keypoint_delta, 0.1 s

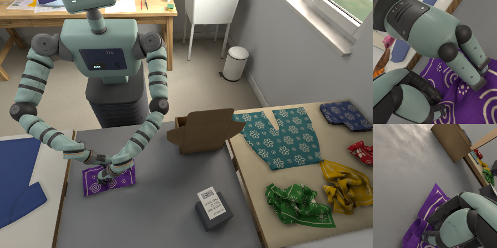R -313 910 395, 2 99 -10, 99 0 16, 8, tips 13 29 105, 18 50 105, 3 50 105. L -302 910 324, 2 99 -10, 99 0 16, 1, tips 13 -33 103, 18 -47 105, 3 -48 104. Base. Camera 1704, 5 80 59, 100 -6 0

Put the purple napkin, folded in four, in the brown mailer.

R500500500508500501492500499t500505500i500495500m500495500 L500500500496500499504500501t500495499i500504499m500502500
